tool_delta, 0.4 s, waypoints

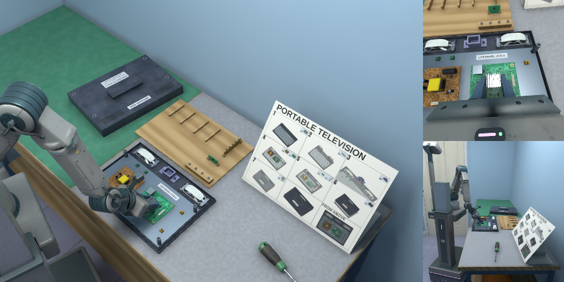R -202 1240 839, 44 76 48, 74 -1 -67, 31. Base. Camera 1286, -1 75 66, 100 1 0

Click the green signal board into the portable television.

R500500500500500500511 B500500500
